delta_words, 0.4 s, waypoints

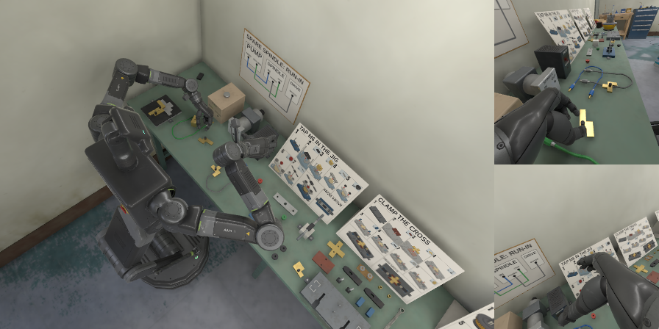R 144 980 660, 9 64 77, 100 -4 -9, 96, tips 15 -12 123, 21 106 124, 4 106 125, -13 107 122, -28 104 102. L -93 1337 938, -13 85 -50, -97 0 25, 11, tips 15 -28 125, 15 -65 126, 7 -44 74, -10 -41 66, -21 -39 59. Base. Camera 2282, 9 87 48, 99 -10 0

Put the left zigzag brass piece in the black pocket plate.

R left 1 tipaway 0 L right 19 down 19 away 20 tipaway 1 ccw 1 close 1t500500500i500500500m500500500r500500500l500500500 B500500500
